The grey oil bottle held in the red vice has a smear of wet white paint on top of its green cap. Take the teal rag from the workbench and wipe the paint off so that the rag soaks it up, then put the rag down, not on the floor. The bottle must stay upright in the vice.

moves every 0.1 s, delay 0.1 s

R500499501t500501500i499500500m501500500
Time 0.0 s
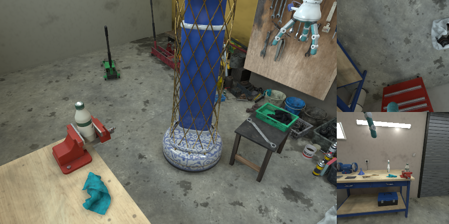C537 R628581471500600500598500479142t500418647i571541647m429541647e578511514

R494499495500503500500t500512500i490494500m510494500
R484500487499509500500
R470501475498516500500t500510499i491495499m509495499
R457502465498522500500t500507499i491495499m509495499e473496482
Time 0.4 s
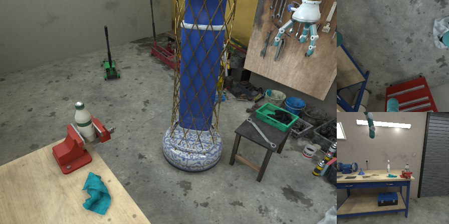C537 R625582468500600500597500474125t500429647i561535647m439535647e577511513

R449502459497526500500t500506500i490495500m510494500e467499480
R444503456496528501500t500505500i490494500m510494500e467502479
R442504456495528501500t500506500i495497500m505497500e466503480
R441503457495528501500t500507500i496497500m504498500e464502482
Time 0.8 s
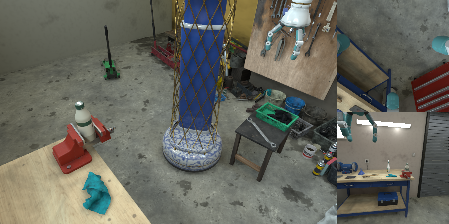C537 R609582454499600497585499448103t500437647i550529647m450529647e567510507

R439503458494528500500t500508500i496498500m503498500e464502481
R439503459493528500500t500500501i495497500m505497500e463502484
R439503459493528500500t500509500i482490498m518490498e463503485
R438503460492528499500t500503500i499500500m501500500e462502486
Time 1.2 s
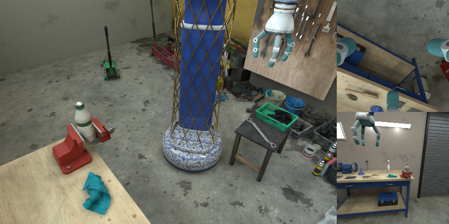C537 R589584440497600491564495424091t500443647i545526647m455526647e555510501

R437503462492528499500t500500499i503501500m498501500e462505486
R437503463491527499500t500499500i508504501m492504501e462506488
R437503464491527498500i504502500m496502500e461505489
R436503465490527498500e462504490
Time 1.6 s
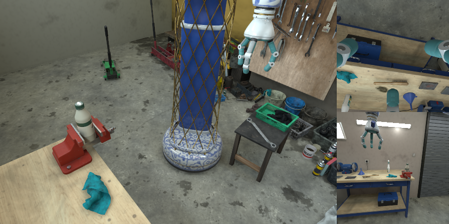C537 R568585426494599484537487408088t500446647i544525647m456525647e543512497

R435503466490527497500e461504490
R434502467490526497500e460505491
R434502468489525496500e459505492
R434503470489525496500e460506493
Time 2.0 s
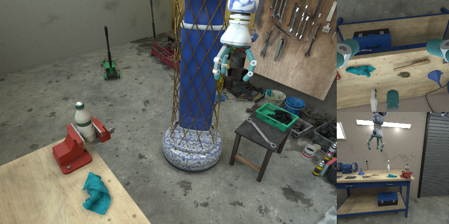C537 R547586414491597476508476403089t500447647i546526647m454526647e530513493

R433503471488525496500e460506495
R432503472488525495500e459506495
R432504474488525495500e460507496
R432504474487524494500e460508495
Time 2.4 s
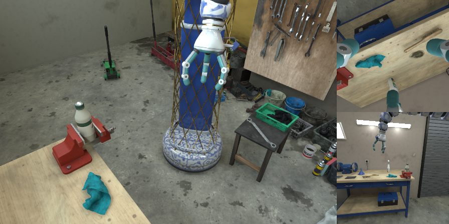C537 R524587404488594467479465409089t500447647i546526647m454526647e517514491

R432504475487524494500e460509497
R431503476487524493500e459507498
R431503478486523492500e459508497
R430503479486523492500e459507499
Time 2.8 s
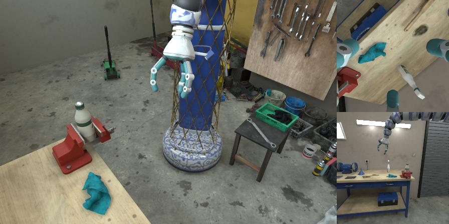C537 R501589395484590458452456424089t500447647i546526647m454526647e504517490

R430503480485522492500e460508499
R429503482485522491500
R430503483485521491500
R430503484484521490500
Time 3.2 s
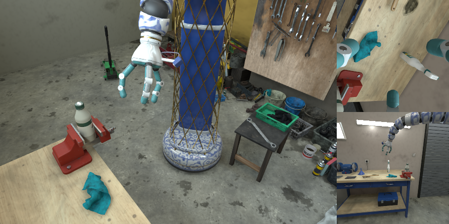C537 R478590387481584449431452446089t500447647i546526647m454526647e490518490

R431503486484520490500e458516501
R433502487484519490500e457521503
R434503489484518490500e458523503
R435501489484517489500e460519502
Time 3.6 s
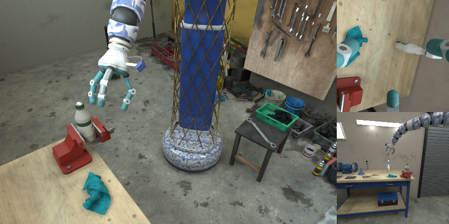C537 R454591382478577440416454472089t500447647i546526647m454526647e477522490

R440501492485516490500e462523504
R450500494488513491500e465533504
R465501497491509494500e473536505
R480499499e482528505
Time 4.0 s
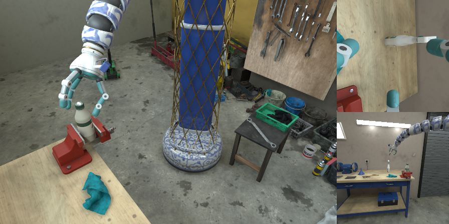C537 R435592378475570433408462494089t500447647i546526647m454526647e464529491

R493498500497502499500e492515503
R500498501
hold
hold
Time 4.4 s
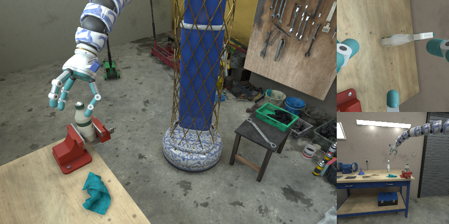C537 R431592378475568431407463498089t500447647i546526647m454526647e460535492

hold
hold
hold
R504497502
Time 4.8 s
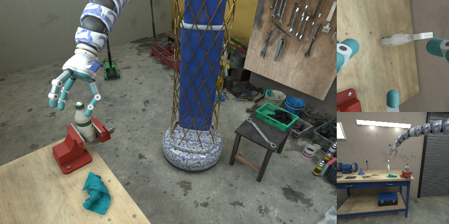C537 R431592378475568431407463498089t500447647i546526647m454526647e460535492

hold
R504497502
hold
hold
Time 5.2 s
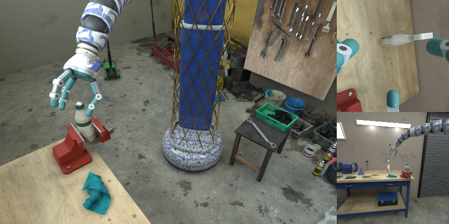C537 R432592378475568431407463498089t500447647i546526647m454526647e460534492

hold
R501499502
R502502502
R502506502e500514498
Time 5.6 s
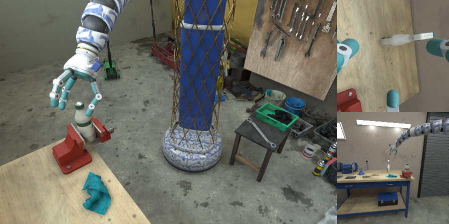C537 R432592378475568431407463498089t500447647i546526647m454526647e460534492

R502512501e500520498
R501518501e499525499
R501523501e500528498
R502528501e500532499
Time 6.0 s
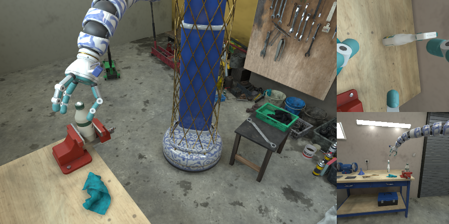C537 R432596378475568431407463498089t500447647i546526647m454526647e460538492

R502532502e500536499
R502532502e500536499
R502531502e500535499
R502529501e500535499
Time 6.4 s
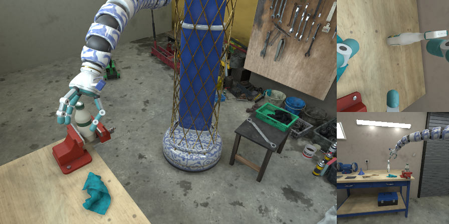C537 R432607378475568431407463498089t500447647i546526647m454526647e460548492

R502529501e500534499
R501528501e500534499
R501529501e500535499
R502529501e500535499
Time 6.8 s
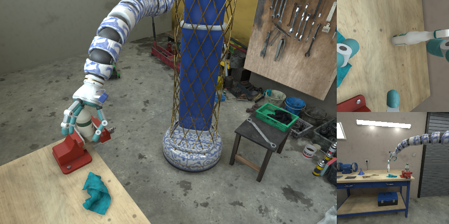C537 R432617378475568431407463498089t500447647i546526647m454526647e460558492

R502530501e500535499
R502529501e500534499
R502529502e500534499
R502527502e500533499
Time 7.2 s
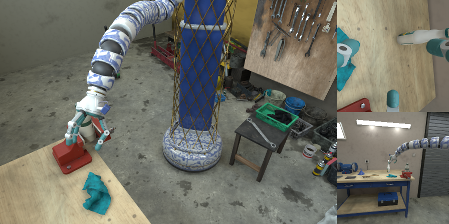C537 R432627378475568431407463498089t500447647i546526647m454526647e460568492

R502527502e500533499
R501525501e500531499
R501526501e500532499
R501527501e500533499
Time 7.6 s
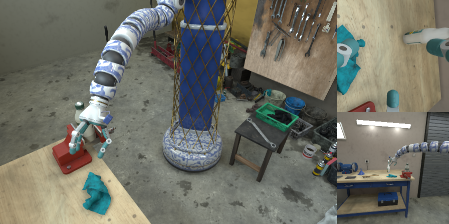C537 R432637378475568431407463498089t500447647i546526647m454526647e460577492

R502529501e500534499
R502529501e500534499
R502528501e500533499
R501526501e500532499
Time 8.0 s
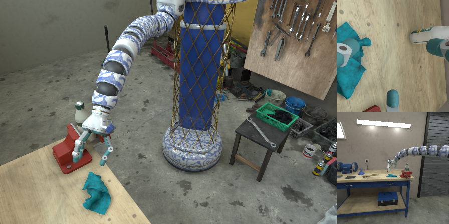C537 R432646378475568431407463498089t500447647i546526647m454526647e460587492

R501527501e500532499
R501527501e500533499
R502526501e500532499
R502523501e500529499
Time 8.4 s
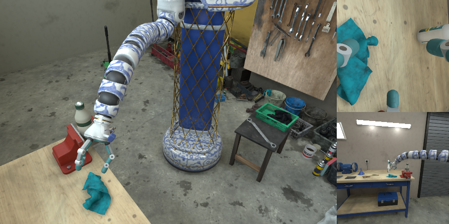C537 R432656378475568431407463498089t500447647i546526647m454526647e460597492

R502518501e500524500
R502512502
R501506502e499513500
R501501501e499508500
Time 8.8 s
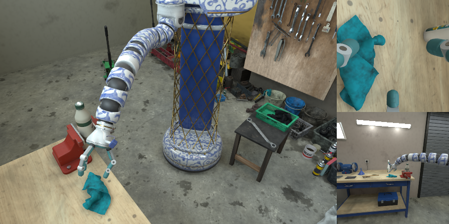C537 R432662378475568431407463498089t500447647i546526647m454526647e460604492

hold
R501500501
hold
hold
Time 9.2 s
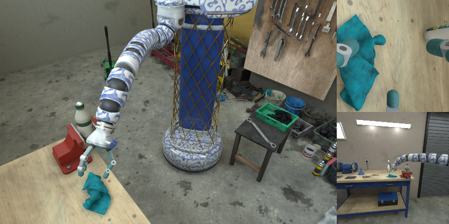C537 R432662378475568431407463498089t500447647i546526647m454526647e460605493

R502507501t500505500i495498500m504498500
R502514501e498537500
R502525502501500500500t500505500i496497500m504498500
R501532503t500505500i496497500m504497500
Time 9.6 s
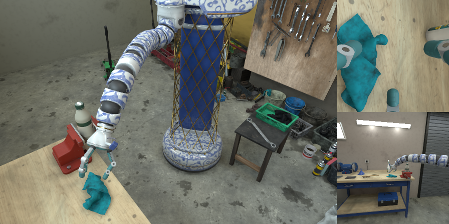C537 R432665378475568431407463498082t500451647i542525647m457525647e460607492

R500536503t500505500i496497500m504497500
R501540504501500500500t500505500i496498500m504498500
R502537503t500505500i496498500m504498500
R502536503t500505500i496498500m504498500
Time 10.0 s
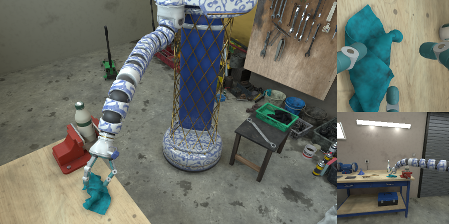C537 R432677379475569432407464498071t500457647i538522647m462522647e460620493

R502531502501500500500t500505500i496498500m504498500
R501524502t500506500i496498500m504498500
R501514502t500506500i496497500m504498500
R502507502t500506500i496497500m504497500
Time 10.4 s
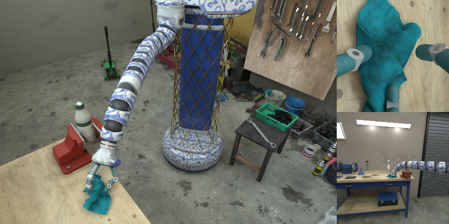C537 R432687379475570433407464497060t500464647i533519647m466520647e461627492

Rt500506500i496497500m504497500
R501501501t500506500i496498500m503496500
Rt500506500i495498500m503496500
R502501501t500506500i496498500m503497500
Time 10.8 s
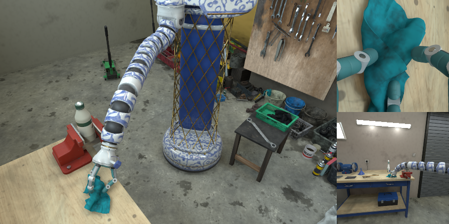C537 R432689379475570433407464497046t500472647i529516647m473518646e461628492

Rt500506500i496498500m503497501
Rt500506500i496497500m503497501
R501500501t500506500i496497500m503497500
R501501501t500506500i496498500m504496500
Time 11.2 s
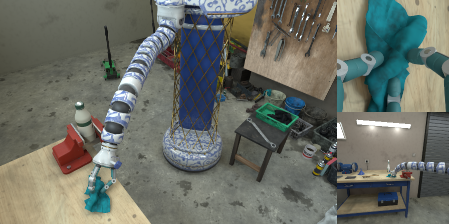C537 R432689379475570433407464497034t500479647i524514647m477515647e461629492

Rt500506500i495498500m504496500
Rt500506500i495498500m503496500
R501500501t500506500i495497500m503496500
R501501501t500506500i495497500m503496500
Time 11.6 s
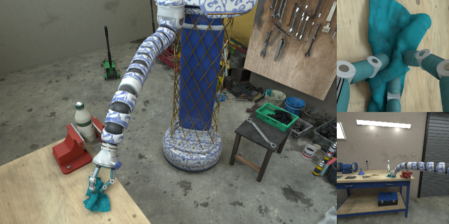C537 R432690379475570433407464497022t500486647i519511647m482512646e461629492

Rt500506499i495497499m503497500
Rt500507499i495497499m503497500
R502501502t500506499i495497499m503497500
Rt500506500i496497500m503496500
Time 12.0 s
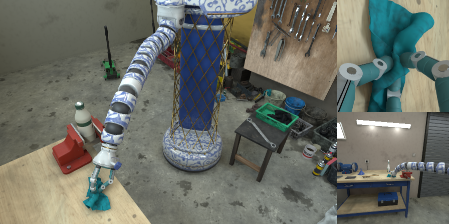C537 R432690379475570433407464497011t500493647i514509647m486510647e461629491

Rt500506500i495497500m504496500
R501501501i495497500m504495500
Rt500502498i493496499m505494499
Ri492495498m501496499
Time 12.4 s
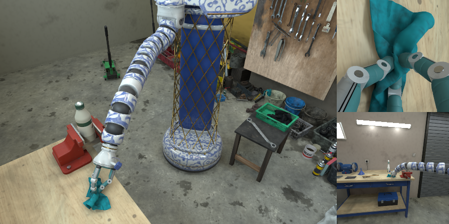C537 R432690379475570433407464497008t500495649i513508649m488510648e461630492

Rt500510496i491494495m507493496
Rt500520489i479488485m519486487
Rt500529481i469482474m529480476
Rt500531478i466479470m532477472
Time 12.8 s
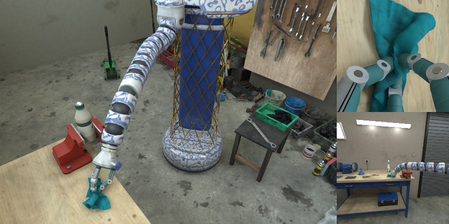C537 R432691379475570433407464497005t500496648i511508648m490510647e462630491

hold
Rt500529479
R501495502
R502488503
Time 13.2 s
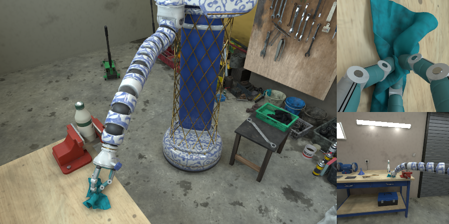C537 R432691379475570433407464497005t500497648i511509648m490510647e462630491

R502477504e495485503
R503465506
R503452507
R503442509
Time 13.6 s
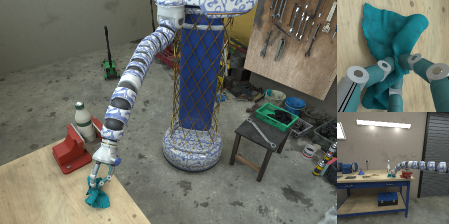C537 R432684380475570433407464497005t500497648i511509648m490510647e460627493

R503434510e493468510
R504430510e494465509
R504430511e494463508
R503429512
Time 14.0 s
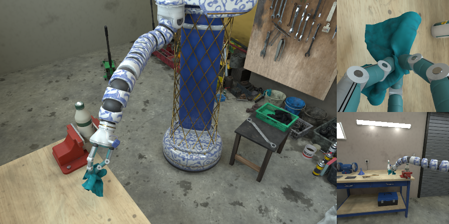C537 R433663383475569433407464497005t500497648i511508648m490510647e458618497

R501431514
R499431517
R495431520501500499500e491462509
R493433524503501498500
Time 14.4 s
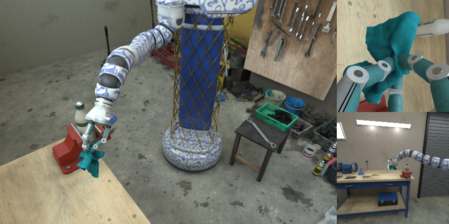C537 R433640388475569433407464497005t500497648i511508648m490510647e457607500

R489434527505502498500e489456506
R486438531507504497500e492457502
R483443534509505496500
R480447537511505495500
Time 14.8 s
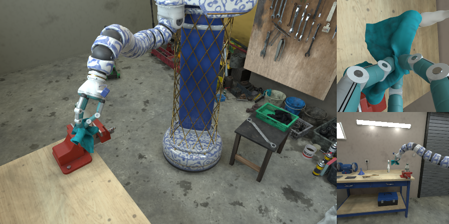C537 R429620397475574437406466498005t500497648i511508648m490510647e454594502

R478449538511505495500e487444505
R480456536510505495500e492454501
R483466530508504496500
R487475523506503497500
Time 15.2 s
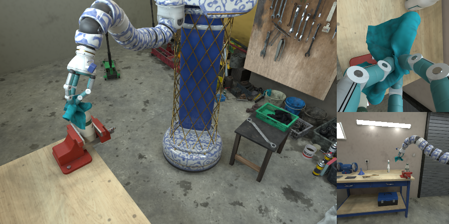C537 R422605409476581447404472500005t500497648i511508648m490510647e450579504

R491484517505502498500
R495490510
R499495504502501500500
hold
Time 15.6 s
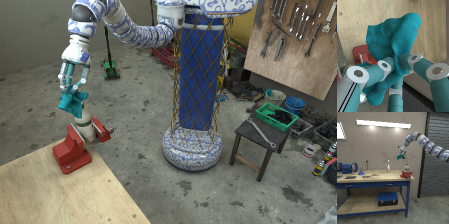C537 R418600414477584451403474500005t500497648i511508648m490510647e448572505

hold
hold
hold
hold
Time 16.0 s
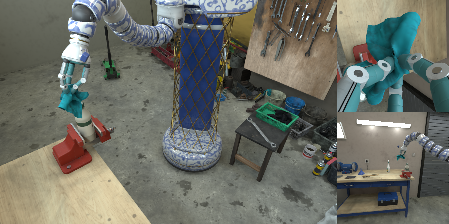C537 R418600414477585452403474500005t500497648i511508648m490510647e449570505

R500499501
hold
R499499502
hold
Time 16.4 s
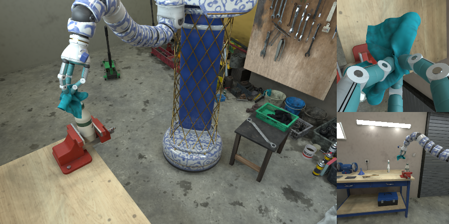C537 R418600414477585452403474501005t500497648i511508648m490510647e449570505

R501499501
hold
hold
hold
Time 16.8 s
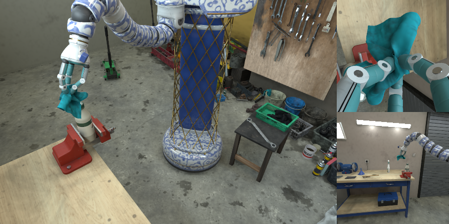C537 R418600414477585452403474501005t500497648i511508648m490510647e449570505

hold
hold
R499501508
R495504516
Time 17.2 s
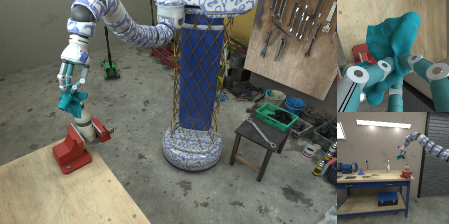C537 R418600414477585452403474501005t500497648i511508648m490510647e449570505

R491509526501500500500
R488513533
R489511533502500499500
R488512532
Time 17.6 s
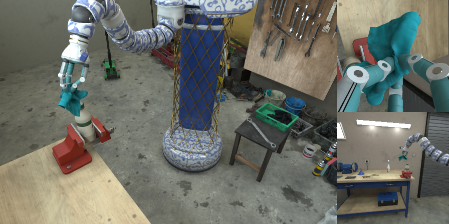C537 R415603422477585452403474500005t500497648i511508648m490510647e446579507

R490509528
R491511527502500500500e480507524
R491513526503500500500e479503528
R493512522e482501524
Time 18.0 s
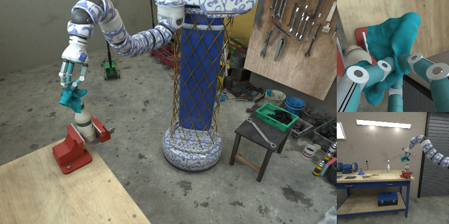C537 R410607431477586454403474500005t500497648i511508648m490510647e441587512

R496512516e485504517
R498507510
R498504508
R500506506500500499500
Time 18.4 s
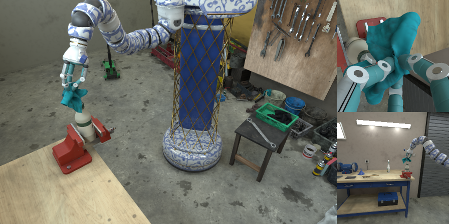C537 R409610435477586455403474500005t500497648i511508648m490510647e437587518

R499507505
R500507504
R500507504e488493517
R501507503
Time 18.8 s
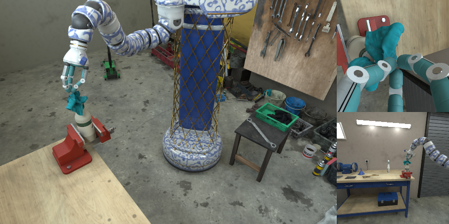C537 R408613437478587455403475500005t500497648i511508648m490510647e436591520

R500507504
R502508503
R502509501
R502509500e493495511
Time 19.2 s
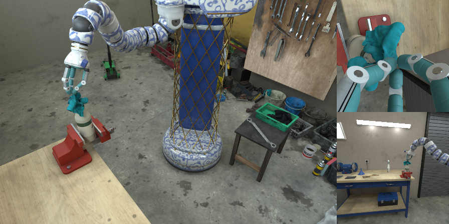C537 R408616437478587455403475500005t500497648i511508648m490510647e434589524

R501508501
R500508502
R501506501
R502507500
